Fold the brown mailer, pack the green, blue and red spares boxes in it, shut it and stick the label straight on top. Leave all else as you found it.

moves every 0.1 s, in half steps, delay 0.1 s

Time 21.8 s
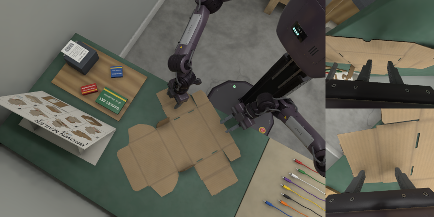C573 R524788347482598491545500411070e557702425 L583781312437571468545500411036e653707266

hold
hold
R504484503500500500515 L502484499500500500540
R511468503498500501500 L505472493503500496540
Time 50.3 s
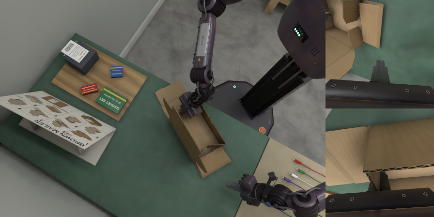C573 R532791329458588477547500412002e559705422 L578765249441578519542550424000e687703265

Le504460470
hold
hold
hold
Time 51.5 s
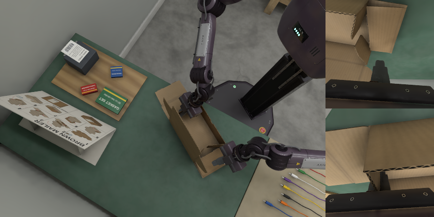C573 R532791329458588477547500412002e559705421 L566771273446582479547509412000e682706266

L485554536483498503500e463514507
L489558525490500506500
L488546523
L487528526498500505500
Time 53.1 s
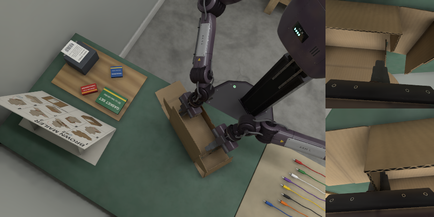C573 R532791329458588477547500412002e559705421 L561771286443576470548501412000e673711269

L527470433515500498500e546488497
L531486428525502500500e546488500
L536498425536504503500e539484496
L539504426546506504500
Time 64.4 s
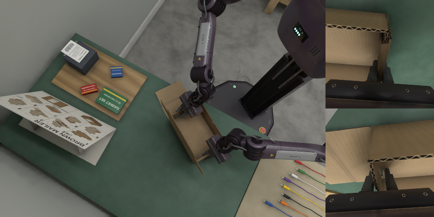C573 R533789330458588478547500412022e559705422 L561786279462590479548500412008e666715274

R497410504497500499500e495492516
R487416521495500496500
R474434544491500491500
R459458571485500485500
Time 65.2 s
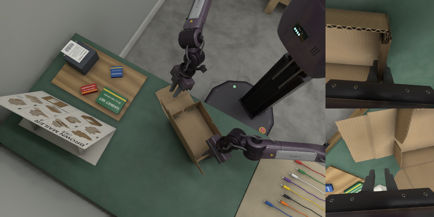C573 R522764350469588463547480414022e560695450 L561786279462590479548500412008e666715274

R454512583470498480500 L504518500512500505500
R460536572465498478500 L505518497521502509500
R467552560460498477500 L505518497527502512500
R490562519457500476500 L507518496528500514500
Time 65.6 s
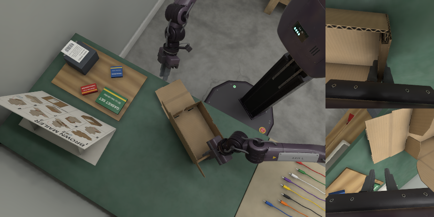C573 R511767368483581444543455422022e565686464 L561786279458590486548509413009e668715274

R514560476458500478500 L508518498527500512500
R536538441463500479500 L508518498520500507500
R544508427471500484500 L507518501511500503500
R532470446481500490500
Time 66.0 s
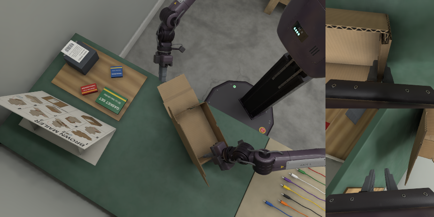C573 R513778366496562421533427441022e567695460 L561786278449586502546529416008e673714273

R514444476491500496540
R503444494496500497540e496476521 L505518504498500497500
R504462495496500497540 L505518504494500494500
R505484488496500497540 L504518507487500489500
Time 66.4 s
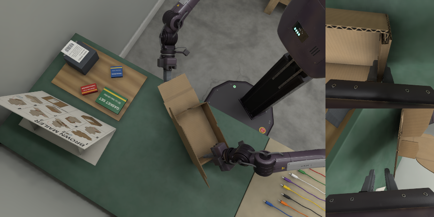C573 R517770359499554416529420448022e568694461 L561786278449586503545530416008e673714273

R511504483496500497536 L502518508478500485500
R515518473 L502518508475500484500
R520526466 L504518507477500483500
R523530460 L503518505481500486500
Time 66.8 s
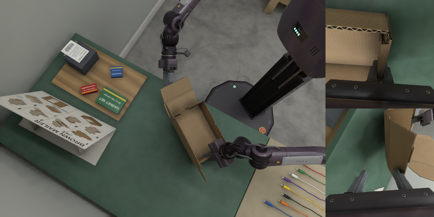C573 R519770356499552415527418450062e568696460 L561786279455589490547514413009e670715274

R528530455 L505520504487500489500
R530524451 L505520502494500494500
R528520452
R526512456
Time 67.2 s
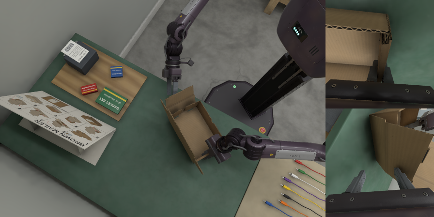C573 R524776347500552414527418450068e569701454 L560786280462590479548500412009e666715274

R525504459 L506518499501500497500
R523496460503500501500
R523490462504500503500
R521484463507500505500
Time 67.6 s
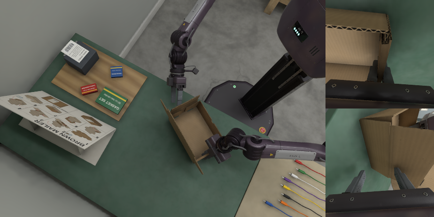C573 R529777338499552415528418450068e570705450 L560786280462590479548500412009e666716275

R523482462513500507500
R527484458519498510500 L507518501
R528488455525498516492e480498472
R520498466534498520500
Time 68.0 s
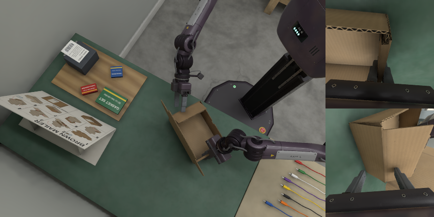C573 R532774331496560420531425442068e569705448 L560786279461590480548501412009e666715274

R510512481542500522484
R507522492549500526500
R503530498552498528497
R503536498553498530500
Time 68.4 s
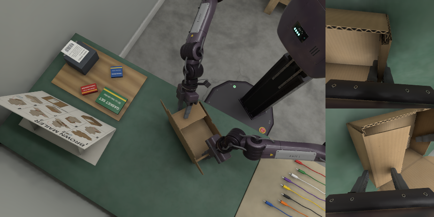C573 R535775326485579441542451424052e564705440 L560786279462590479548500412009e666715274

R503540496553500530492
R503546501546500525500
R502546499532498516490
R497538504517500509491
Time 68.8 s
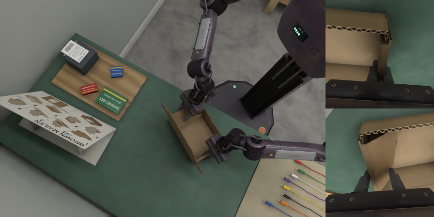C573 R535782326466590473548492413043e562708424 L560786279462590479548500412009e666716275

R500530504504500503490
R498520508499500498489
R495508512499500498478
R492498514e493492508
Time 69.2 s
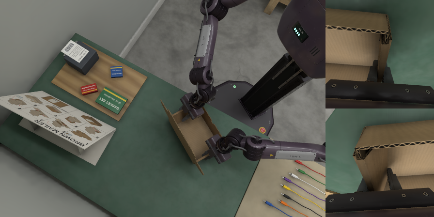C573 R535788327463591479549500413034e562708420 L560786279462590479548500412009e666716275

R493494513500500500490
R497496506500500500492
R499498503500500500493
hold
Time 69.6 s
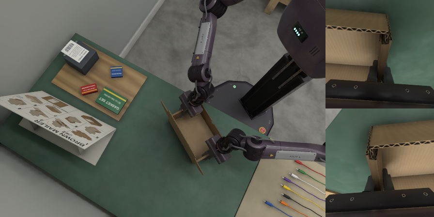C573 R533788329463591479549499413013e562707422 L560786279462590479548500412009e666715275

hold
R500498500
hold
R500498500500500500496
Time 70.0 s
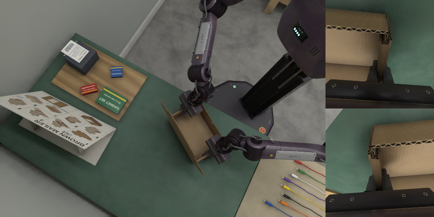C573 R533788330463591479549500413009e561707422 L560786279462590479548500412009e666715274

hold
hold
R500504500500500500507 L506522503501500497506
R500510500 L506528503
R503520501 L506536503
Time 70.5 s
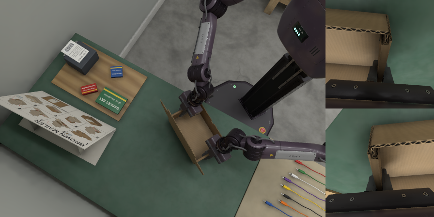C573 R533788330463591479549500413008e561707422 L560786279462590479549500413009e666715275

R501530502 L506546503
R501538502 L506552503
R503544501 L505552502
R503546501 L505550502
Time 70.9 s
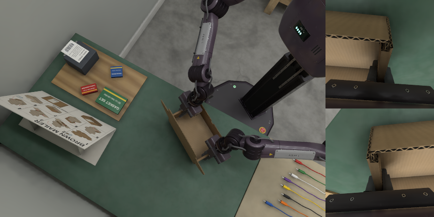C573 R533789329463590479549500413009e562707421 L561789279462590479549500413010e665715275

R503544501500500500505 L504548503
R503544501499500498500 L504546503
R503546501 L504546503
hold
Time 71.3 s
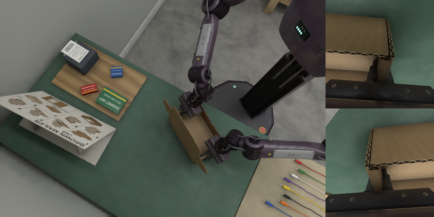C573 R533791329463591479548500413009e562708420 L561791279462590479549500413009e664716275

hold
hold
hold
hold
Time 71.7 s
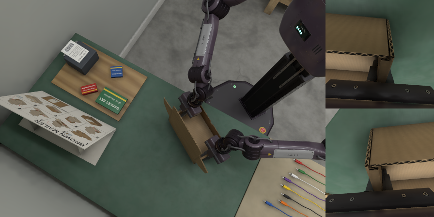C573 R533791329463591479548500412009e562708420 L561791279463590479549500413009e663716276

hold
R503548501 L504548500
R503550501 L504550500
R502554499 L504554500
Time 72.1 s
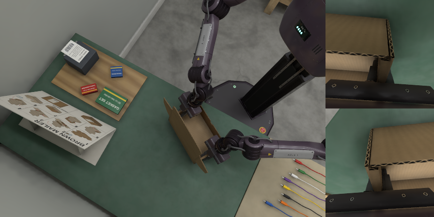C573 R533791329463591479548500412009e562708420 L561791279463590479549500413009e663716276

R503556498 L504556500
R493506495502500499500 L493506495
R492508493
L493506495
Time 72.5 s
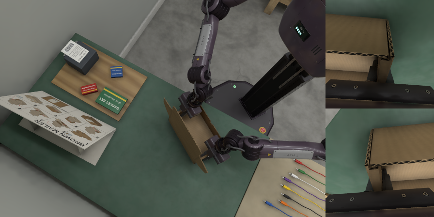C573 R532791329464591480549500413009e562709420 L560791279463591480549500413009e664717276

hold
hold
R505502504 L505502504
R505498504 L505498504
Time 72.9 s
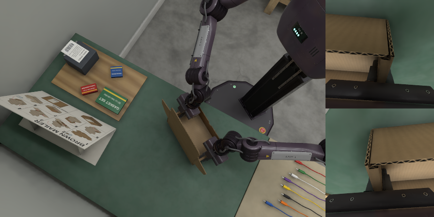C573 R531791328464591480549500413009e562708420 L559791278464591480549500413009e663716276

R504490503 L504488503
R504482503 L504482503
R501482502 L502482503
R501488502 L502488503
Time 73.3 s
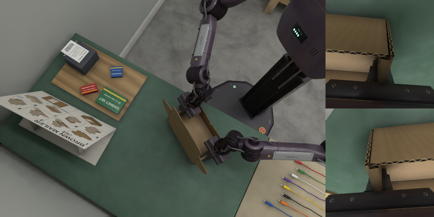C573 R532789329464591480549500413009e562708421 L560789278463591480549500413009e665716275

hold
L501498502
hold
hold
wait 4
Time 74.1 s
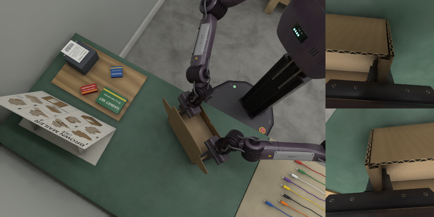C573 R532788329464591480549500413009e562708421 L560788278463591480549500413009e665716276

B500498501
B502492506
L502498503 B504483513
L500498504500500500500 B507474520
B509466526
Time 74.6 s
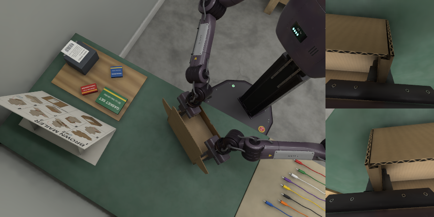C573 R531788328464591479550500414009e559708422 L560788279463591479550500414009e665716278

B511459531
B513452536
B515446541
B516442545
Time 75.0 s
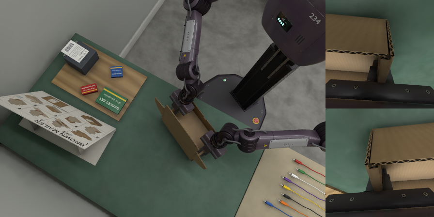C573 R523788331466591476558500419009e543708427 L556788284466591476558500419009e661716293

B517439547
B518437549
B519436550
B519435550
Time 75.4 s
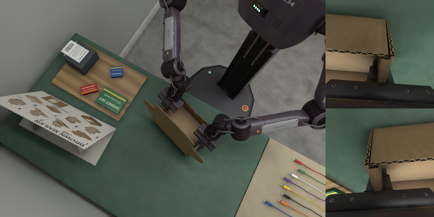C573 R511788332470591471569500428009e517708429 L551788290470591471569500428009e653716314

B518436549
B517439547
B517442545
B515447541
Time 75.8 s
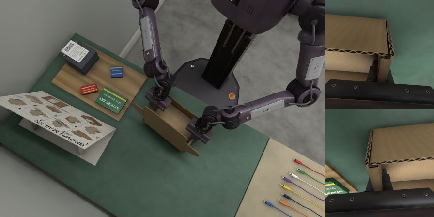C573 R498788331475591467579500439009e490708429 L544788296474591467579500439009e642716335

L503500501 B513453537
B511459532
B509466526
B507474520
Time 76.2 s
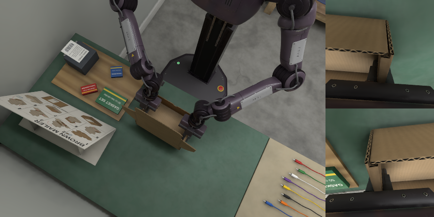C573 R489788330479591464586500449009e470708425 L538788300478591464586500449009e631716350

B504482514
B502491507
hold
hold
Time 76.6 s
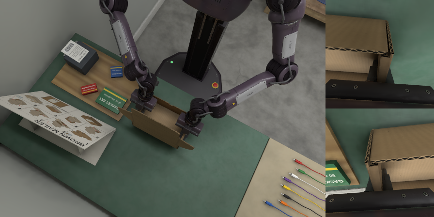C573 R485788329481591464588500452009e462708423 L536788301480591463588500453009e627716356

hold
R498498501500502500500
hold
hold
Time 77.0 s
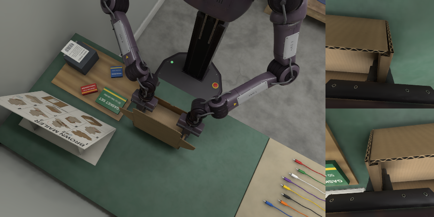C573 R486788328480591464588500452009e462708423 L537788301480591463588500452009e627716355

hold
hold
R499498503 L499498503
R487502505 L488502502500502500500
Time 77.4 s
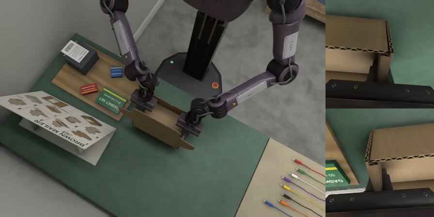C573 R486788328480591464588500452009e462708423 L536788301480591463588500453009e627716355

R475508509500504500500 L471506502500504500500
R467514511500506500500 L465512503500504500500
R469516510500506500500 L465516503500504500500
R481514506 L479514503
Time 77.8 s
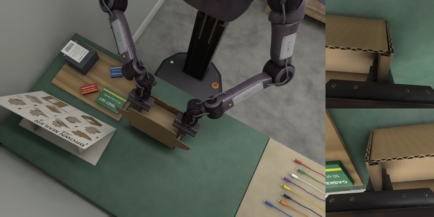C573 R481790330480591464587500450009e460708425 L531790301479591464587500451009e622717354

R493510504498500501515 L495512503498502501515
R499510503
hold
hold
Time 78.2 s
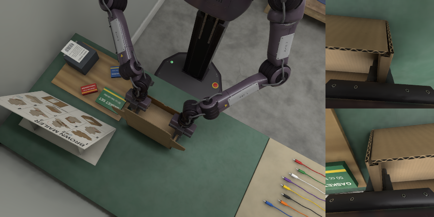C573 R479791330480591465586499450016e460708425 L528791301479591465586500449009e619717354

R500508504499500503500 L500508504497500502500
L502506503
hold
hold
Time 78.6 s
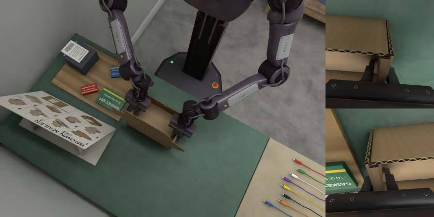C573 R479791330480591465586500449024e460708425 L528791301479591465586501449024e619718354

R502484503498500501506 L503482505498500501506
R502458503 L503456505
R501426502e490492506 L500424500
R500412504498498501540e489490501 L501408502498502501510
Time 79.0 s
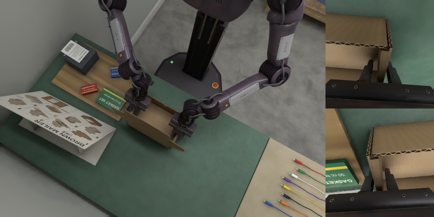C573 R479787330480591465586500449027e460708426 L528787301479591465586501449030e620718354

R494422506503488501540 L505414497497514504500
R487444510508476502540 L508430486497528506500
R476470514512460505540 L511448478497544511500e523482480
R469492517516448505537 L513460474496556514500
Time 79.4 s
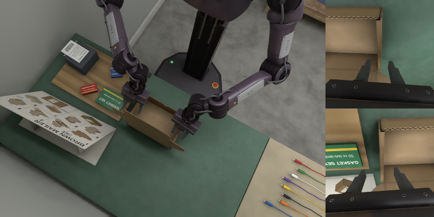C573 R477771331482592465591502458073e457705427 L529769300472590466580502440040e621719357

R466502521518444504500 L515466473496562514500
R465502524516442505500 L516466475497562515500
R465502524516442505500 L515464478495562516500
R463502523518442504500 L516464480495560516500
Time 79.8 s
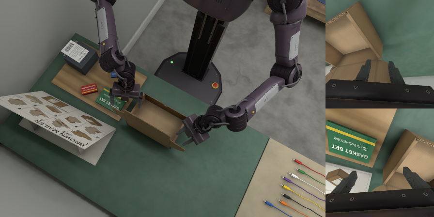C573 R470771335492595471600508499110e451699427 L532761294451585481546507411040e628712350

R463500523518442504500 L518464479497560515500
R463502523516442505500 L518464479497562515500e487446436
R463502523516442505500 L516464480496562514500e484428426
R463500525517442506500 L521464479496560514500e472420424
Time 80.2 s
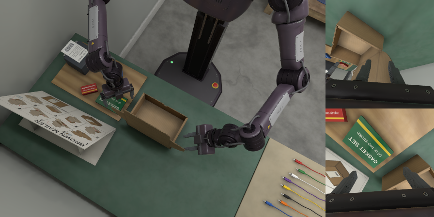C573 R462771340500598482590508543110e448694425 L535754289437578505500507400040e629703339

R463500525517442506500e493466467 L519466480497560515500e453416428
R463500525516444505500e489454465 L514472481496554514500e428416432
R467498518514456504500e493456467 L489490476496536509500e409430448
R477498515510468501500e496468472 L467510477497516504500e398450465
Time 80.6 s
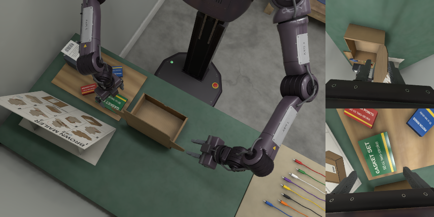C573 R453772345501600495563503578110e445686420 L539748284438572532457502410040e620685324

R488500511505482502500e501484481 L458528494498506501500e418474484
L459536513e450494496
L470534521e473504501
L481524520e480504502
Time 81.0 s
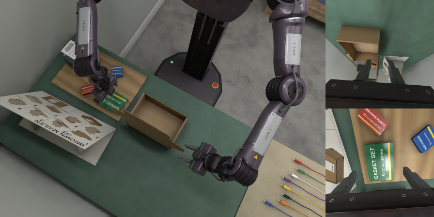C573 R450772347500600500550500587110e444681417 L531753281439571536449500414040e606679320

L491512512e484502500
Le487500501
hold
hold
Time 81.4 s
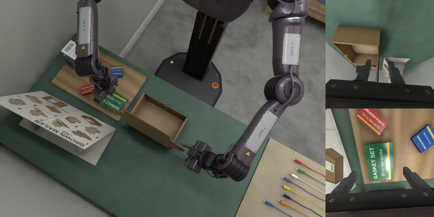C573 R450772347500600500550500586110e444682417 L528757283439571536450500414040e605680320

hold
L501498506
hold
R502498503
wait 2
R502516503500500500497
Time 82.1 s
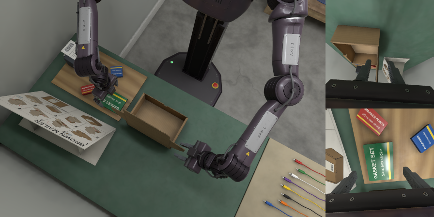C573 R450772347500600500550500586110e444682417 L528757283439571536450500414040e605680320

R504536503
R505554504500498500500
R505560502
R505556502
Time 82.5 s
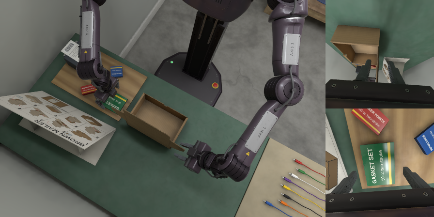C573 R451781347500600500550500587109e446684416 L528756283439571535450500414040e605680320

R502544503498500501497
R502530503
R501516502
R501506502
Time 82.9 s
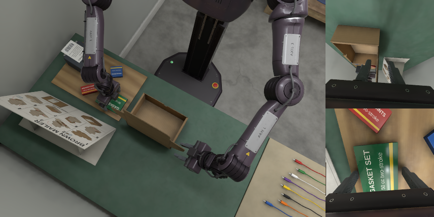C573 R451790347500600500550500587104e449689415 L528756283439571535450500414040e605680320

hold
hold
R501498502500500500497
hold
hold
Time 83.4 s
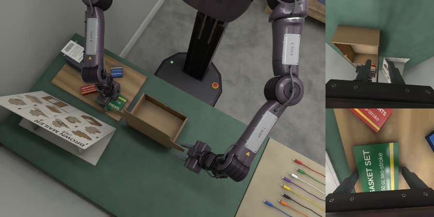C573 R451791347500600500550500587104e450689414 L528757283439571536450500414040e605680320

R500498504500500500497
hold
R502498503500500500497
R501498502
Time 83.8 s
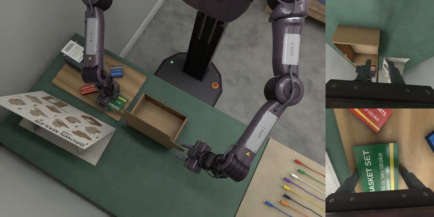C573 R451791347500600500549500587098e450689414 L528757283439571536450500414040e605680320

R501498502500500500497
hold
R501498502500500500497
hold
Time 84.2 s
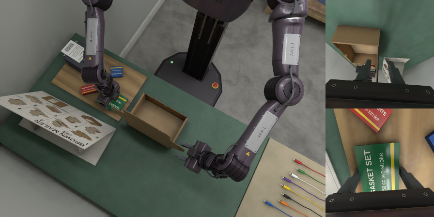C573 R451791347500600500549500587092e450689414 L528757283439571536450500414040e605680320

R502498503500500500497
hold
hold
R499496503
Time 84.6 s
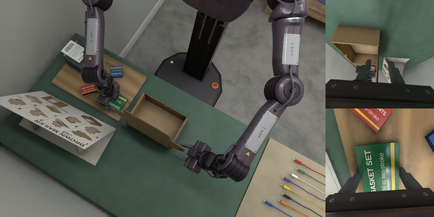C573 R451791347500600500549500587088e450689414 L528757283439571536450500414040e605680320

R499476503
R501452502
R501428502
R501416502
